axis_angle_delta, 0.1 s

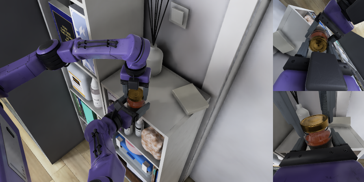R 577 4 68, 92 37 -14, 37 -93 0, 75. L 564 -1 120, 0 -1 -100, -78 63 0, 60. Camera 311 -474 772, 31 57 -76, 88 -48 0

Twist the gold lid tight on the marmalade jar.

right position: -0.1 0.0 0.1; rotation: 0.38 -0.92 0.08 0.2; gripper: 6.5
left position: -0.1 0.0 -0.1; rotation: 0.01 -0.01 -1.00 37.0; gripper: 5.5
